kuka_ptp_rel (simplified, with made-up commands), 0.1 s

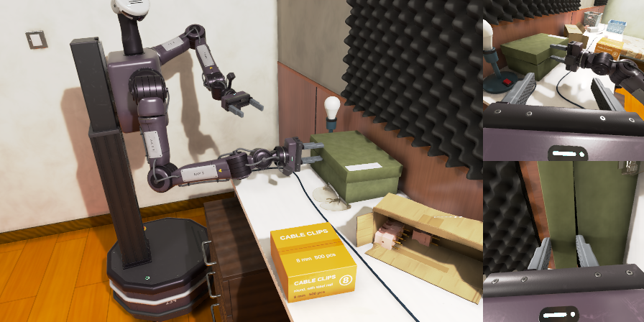R joints -4 12 35 104 -30 -12 -68, 586 -467 855, 99 -8 -5, -5 5 -100, 39. L joints 110 17 -127 116 20 -23 -79, 439 -198 946, 35 -91 -21, -93 -36 0, 90. Torso joints 585. Camera 24 -1442 1388, 25 86 -45, 95 -31 -7

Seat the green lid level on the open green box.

R: PTP_REL {A1 -0.19, A2 -0.15, A3 -0.15, A4 -0.38, A5 0.26, A6 0.58, A7 -0.52}
R: GRIP(36.6)
